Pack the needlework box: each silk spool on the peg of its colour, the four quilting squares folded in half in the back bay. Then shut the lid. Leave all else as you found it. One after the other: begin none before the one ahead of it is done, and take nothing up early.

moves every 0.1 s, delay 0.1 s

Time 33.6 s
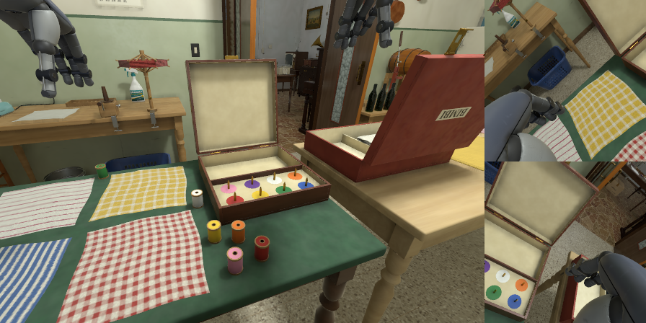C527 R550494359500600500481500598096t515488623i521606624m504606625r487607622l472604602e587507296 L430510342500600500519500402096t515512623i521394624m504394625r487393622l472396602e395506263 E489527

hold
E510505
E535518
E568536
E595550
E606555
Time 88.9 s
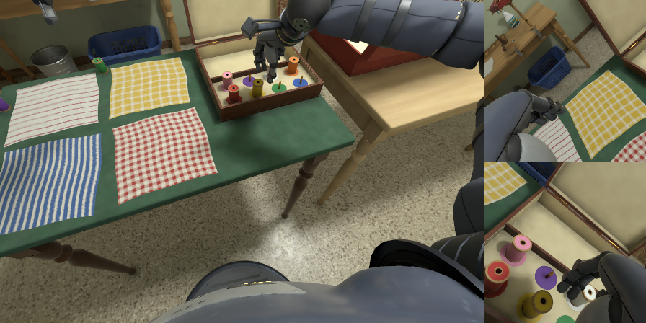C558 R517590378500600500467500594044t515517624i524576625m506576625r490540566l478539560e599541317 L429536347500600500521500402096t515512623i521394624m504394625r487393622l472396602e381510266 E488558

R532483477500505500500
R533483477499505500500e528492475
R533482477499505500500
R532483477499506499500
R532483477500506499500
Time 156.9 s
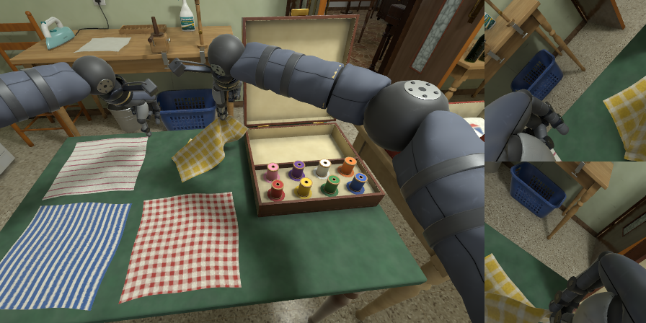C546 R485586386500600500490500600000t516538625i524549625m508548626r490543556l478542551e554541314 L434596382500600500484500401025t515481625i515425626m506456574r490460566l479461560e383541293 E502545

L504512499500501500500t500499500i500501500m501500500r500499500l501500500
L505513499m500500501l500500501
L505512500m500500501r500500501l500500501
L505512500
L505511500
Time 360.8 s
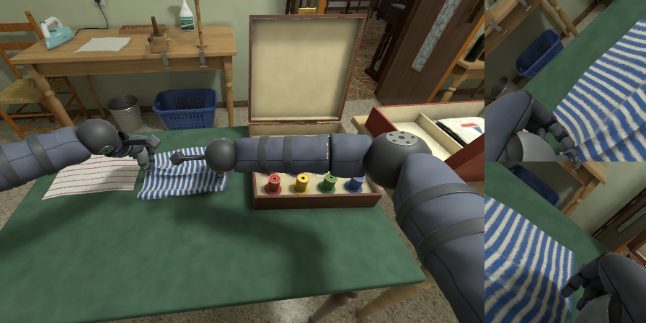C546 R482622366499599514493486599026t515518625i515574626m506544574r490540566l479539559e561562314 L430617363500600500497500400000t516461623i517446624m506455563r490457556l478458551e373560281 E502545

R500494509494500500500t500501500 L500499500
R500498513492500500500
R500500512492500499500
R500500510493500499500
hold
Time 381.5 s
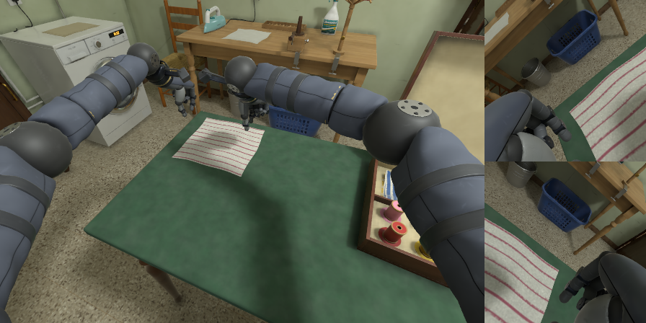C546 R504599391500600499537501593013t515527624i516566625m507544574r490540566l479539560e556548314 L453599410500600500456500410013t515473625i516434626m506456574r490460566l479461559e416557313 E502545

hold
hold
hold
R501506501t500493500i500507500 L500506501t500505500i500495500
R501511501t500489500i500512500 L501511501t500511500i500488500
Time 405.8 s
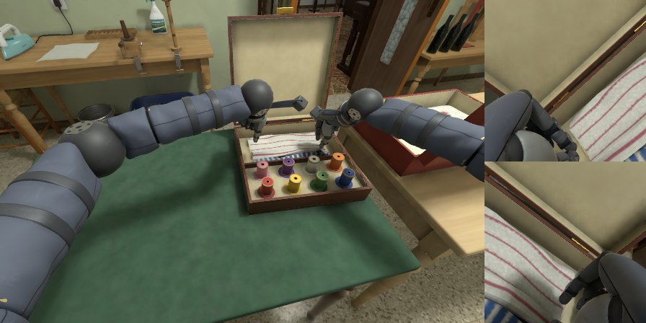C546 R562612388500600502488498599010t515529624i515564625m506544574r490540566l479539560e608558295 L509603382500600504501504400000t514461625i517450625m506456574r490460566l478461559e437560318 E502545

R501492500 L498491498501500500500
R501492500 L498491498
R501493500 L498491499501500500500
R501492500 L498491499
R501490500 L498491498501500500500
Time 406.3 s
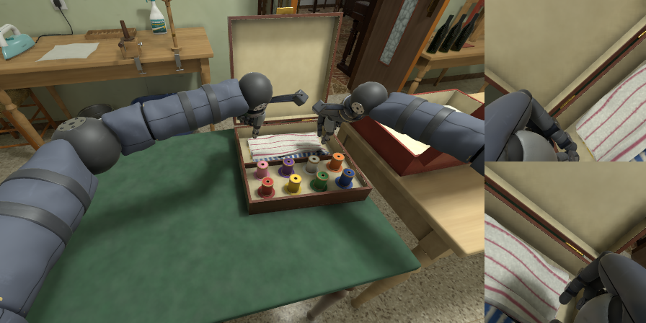C546 R562608388500600502488498599010t515529624i515564625m506544574r490540566l479539560e608556294 L508598381500600506501506400000t514461625i517450625m506456574r490460566l478461559e435558318 E502545

R500488500501500500500 L499491498
R499488501502500500500 L499490498501500500500
R499488501502500501500 L499490498
R499488500502500501500 L498491498501500500500
R500488500502500500500 L498491498501500500500
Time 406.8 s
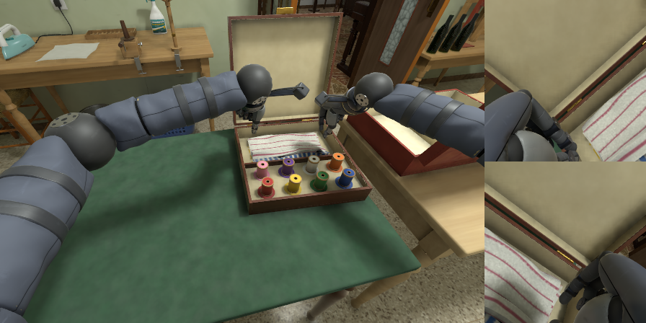C546 R562602388499600505489495599010t515529624i515564625m506544574r490540566l479539560e609554294 L507593380500600507501507400000t514461625i517450625m506456574r490460566l478461559e434556318 E502545

R499487500502500500500 L498491499e498494500
R499488500502500500500 L498493499501500500500e497493500
R499490501502500500500 L499495499
R500493501 L499496499
R500494500
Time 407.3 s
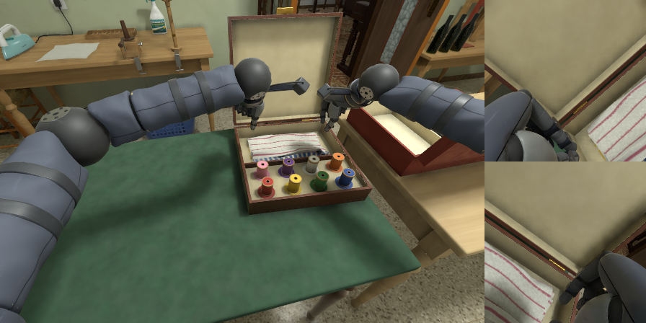C546 R562596389499600508489492599010t515529624i515564625m506544574r490540566l479539560e610552293 L506590380500600509501509400000t514461625i517450625m506456574r490460566l478461559e432553318 E502545

L500499499
hold
hold
Lt501496499
Li500499500
hold
hold
Lt500497499
Li499498500
hold
Li500498500
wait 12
Ri501500500
hold
Ri500500501
Ri499500500
hold
hold
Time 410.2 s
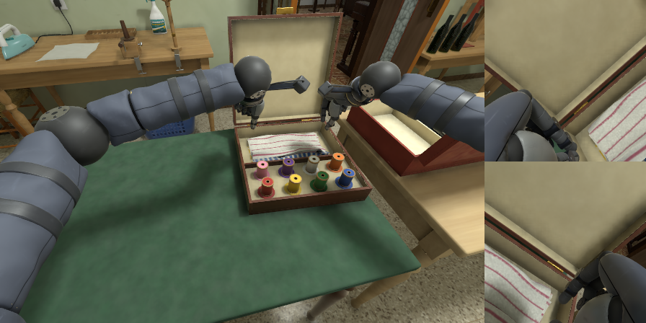C546 R562596389499600508489492599010t515529624i515564625m506544574r490540566l479539560e610552293 L506590380500600509501509400000t514461625i518450625m506456574r490460566l478461559e432553318 E502545

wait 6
R499502500
R499504500
R499507499499500500500
R499510498498500500500
R498513498498500500500
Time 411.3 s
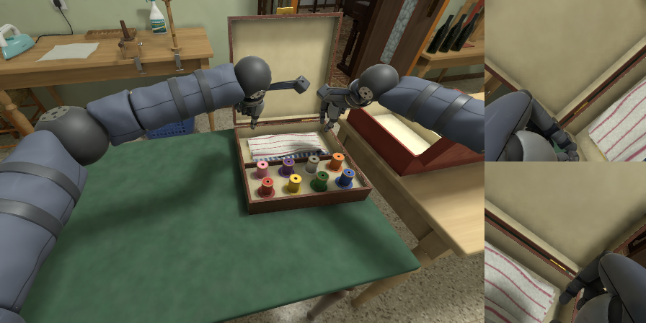C546 R561599388499600507489493599010t515529624i515564625m506544574r490540566l479539560e610553294 L506589380500600509501509400000t514461625i518450625m506456574r490460566l478461559e432553318 E502545

R498514498498500500500
R498514498498500499500
R498513498498500499500
R498514498498500500500
R499514499498500500500
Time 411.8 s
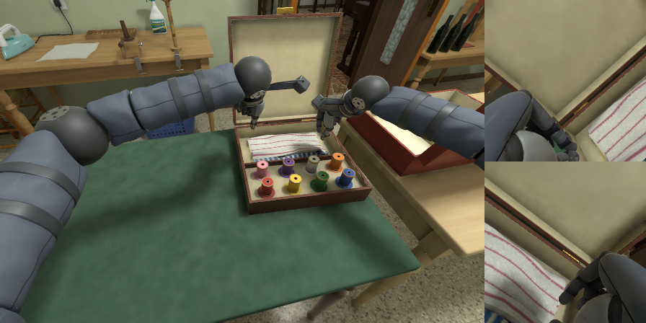C546 R560606387500600503488497599010t515529624i515564625m506544574r490540566l479539560e608556294 L506589380500600509501509400000t514461625i518450625m506456574r490460566l478461559e433553318 E502545

R499513499498500500500
R498512499498500500500
R498511498
R498509499
R499508499
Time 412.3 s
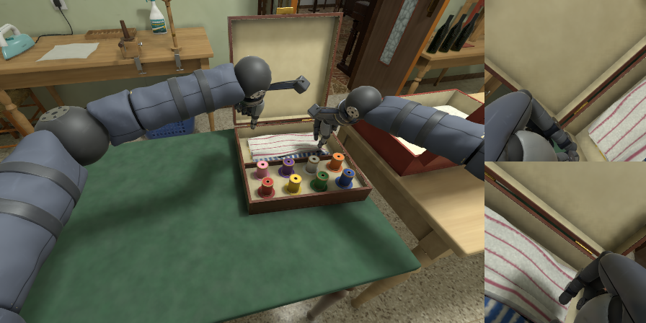C546 R559613386500600500488500599010t515529624i515564625m506544574r490540566l479539560e607558295 L506590380500600509501509400000t514461625i518450625m506456574r490460566l478461559e432553318 E502545

R500507500
R500507500
R500507500
R500507499
R500507499
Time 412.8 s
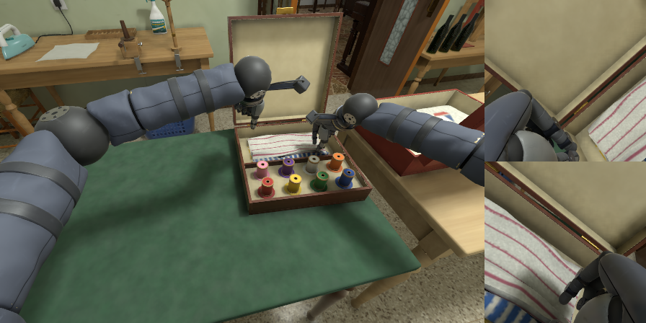C546 R559617386500600500488500599010t515529624i515564625m506544574r490540566l479539560e607560295 L506590380500600509501509400000t514461625i518450625m506456574r490460566l478461559e432553318 E502545

R500505500
R500503500
hold
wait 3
Rt500501500
R500499499t500505500i500496500
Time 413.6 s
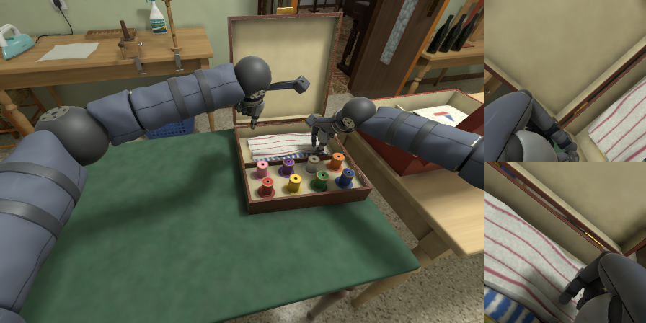C546 R559618386500600500488500599009t515530624i515564625m506544574r490540566l479539560e607560295 L506590380500600509501509400000t514461625i518450625m506456574r490460566l478461559e432553318 E502545

R500499498t500505500
R500500497t500505500i500496500
R500500497t500505500i501496500
R500500497t500505500i501496500
R500500497t500505500i501496500
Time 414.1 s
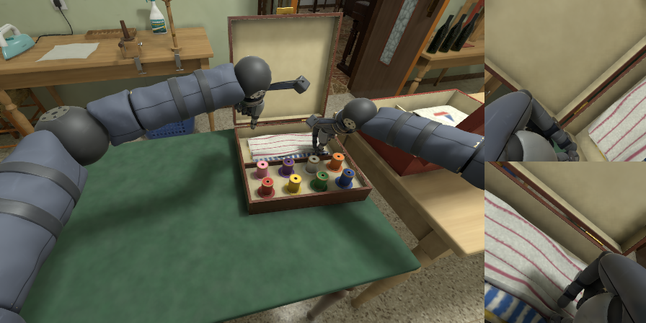C546 R559618385500600500488499599000t515537625i516558625m506544574r490540566l479539560e608560294 L506590380500600509501509400000t514461625i518450625m506456574r490460566l478461559e432553318 E502545

R500500497t500505500i500496500
R501500498t500505500i500496500
Rt500506500i500496500
Ri501495500
Rt500505499i501494499
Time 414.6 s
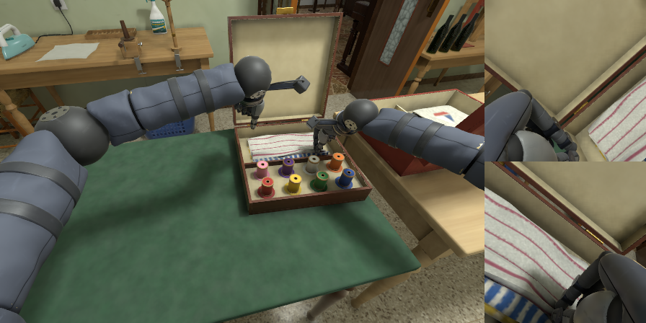C546 R560618384500600500488500599000t515543625i516555626m506544574r490540566l479539560e609560294 L506589380500600509501509400000t514461625i518450625m506456574r490460566l478461559e432553318 E502545

Ri501492498
Rt501509498m500500499l500500499
Rt501514496i501490497m500500497r500500498l500500497
Rt502518494i503487495r500500497l501500497
Ri502487495m501500497r500500497
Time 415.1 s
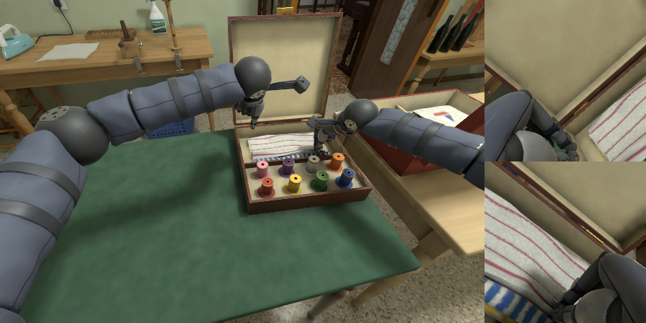C546 R560618384500600500488500599000t514544625i517553626m506544572r490540564l479539557e609560294 L506589380500600509501509400000t514461625i518450625m506456574r490460566l478461559e432553318 E502545

Rm501500497r500500497l501501498
Rm500500497r500500497l501500498
Rm500500497r500500497l500500498
Rm500500497r500500497l500500498
Rm500500497l500500498
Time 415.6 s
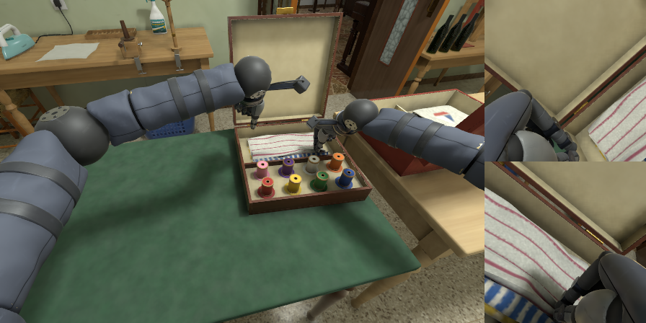C546 R560618384500600500488500599000t514544625i516554626m506544568r490540560l479540554e609560294 L506590380500600509501509400000t514461625i518450625m506456574r490460566l478461559e432553318 E502545

Rm500500497r500501497l500501498
hold
Rt502512496i502488496m500500499r500501500
R500499500t502500499i501498499m500499503r500500502l500500502
R500497500t502490499i499509499m500500504r500500505l501499506
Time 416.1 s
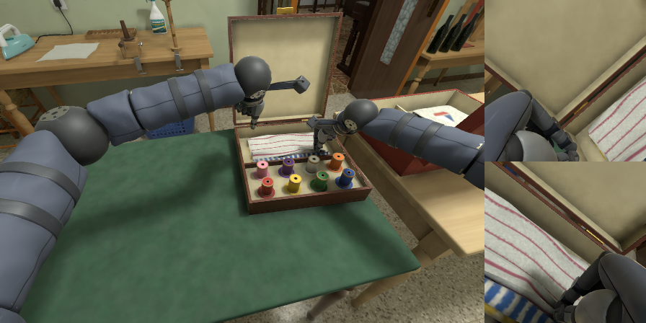C546 R560618384500600500488500599000t514543625i516554626m506544566r490541558l479541553e609560294 L506590380500600509501509400000t514461625i518450625m506456574r490460566l478461559e432553318 E502545

R499495501t501488499i498515500m500499508l500499504
R499494501t500486500i498511500m500500503r500500502
R499494501t500491500m500500502r500500502l500500502
R499495502m500500502
R499495502m500500502r500500502
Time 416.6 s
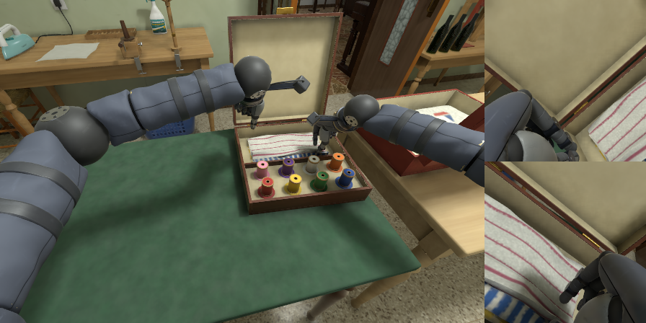C546 R559615385500600500488499599011t515528624i515566626m507543572r490540564l479540558e608559294 L506589380500600509501509400000t514461625i518450625m506456574r490460566l478461559e432553318 E502545

R498496502m500500502r500500502l500500501
R498496502
R498497502l500499501
R499498502
hold
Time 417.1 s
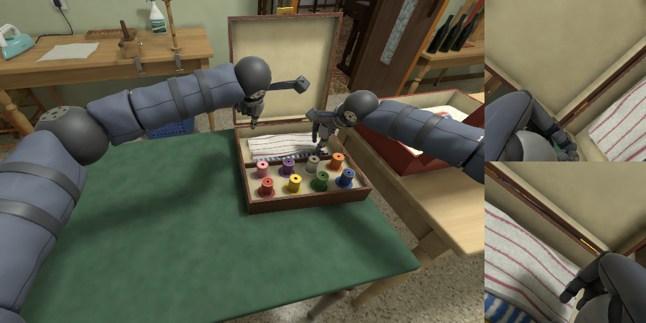C546 R558614386500600500488500599012t515528624i515566626m507543574r490540566l478539560e607559295 L506589380500600509501509400000t514461625i518450625m506456574r490460566l478461559e432553318 E502545

R500499500
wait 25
R500501500
R500502499
R499503499
R500504499
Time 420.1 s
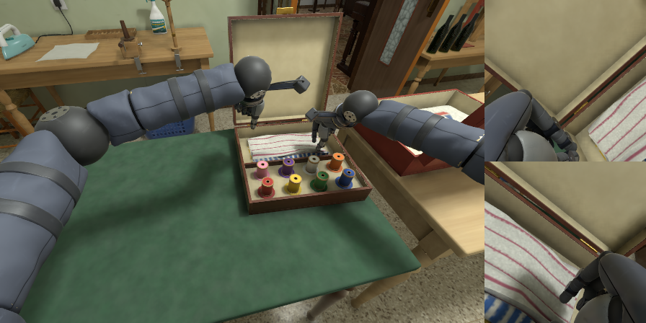C546 R558614386500600500488499599012t515528624i515566626m507543574r490540566l478539560e607559295 L506590380500600509501509400000t514461625i518450625m506456574r490460566l478461559e432553318 E502545

R500506499
R500506499
R499506499
R499506499
R500505500
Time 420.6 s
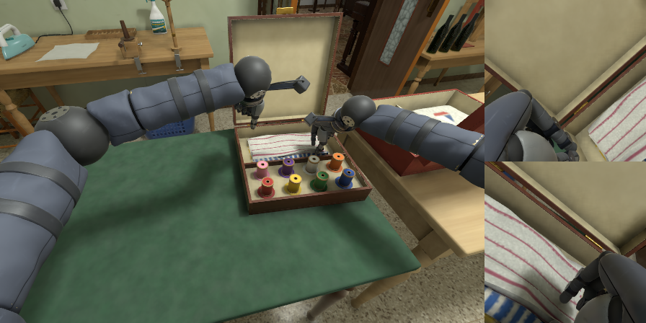C546 R558618385500600500488500599012t515528624i515566626m507543574r490540566l478539560e607560295 L506589380500600509501509400000t514461625i518450625m506456574r490460566l478461559e432553318 E502545

R500505500
R500505500
R500504500
R500503500
hold
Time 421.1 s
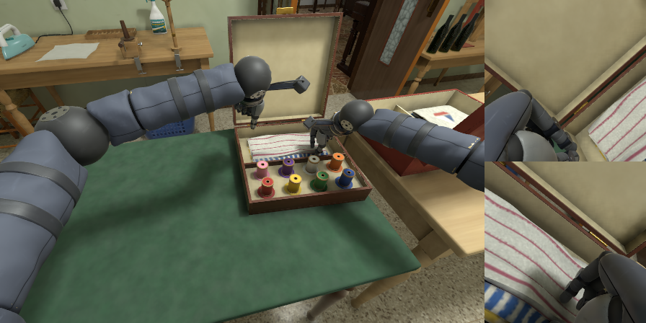C546 R558620386500600500488500599012t515528624i515566626m507543574r490540566l478539560e607561295 L506589380500600509501509400000t514461625i518450625m506456574r490460566l478461559e432553318 E502545

R500501500
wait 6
R500500498t500505500i501493500
R501500497
R501500497t500505500i501493500
R500500497t500504500i501493500
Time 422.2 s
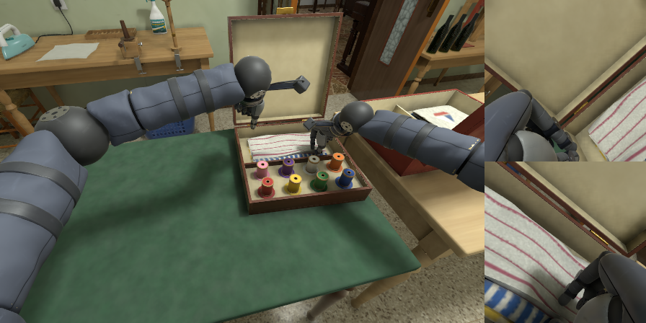C546 R559620385500600501489499599005t515532624i516560626m507543574r490540566l478539560e608561295 L506589380500600509501509400000t514461625i518450625m506456574r490460566l478461559e432553318 E502545

R500500497t500504500i501493500
R500500497t500504500i501493499
R500500497t500505500i501492498
R500500497t500505500
Rt500506500
